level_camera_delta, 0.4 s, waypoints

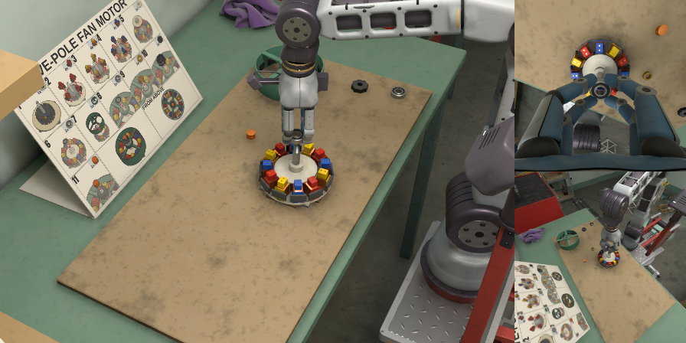R 63 861 994, 0 100 0, -3 0 100, 9, tips 19 -12 146, 18 14 146, -18 14 146, -18 -12 146. Base. Camera 1005, -1 70 72, 100 1 0

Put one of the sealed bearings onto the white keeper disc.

R501517499499500499491t500509496i500486494m500486494r500515493 B500500500
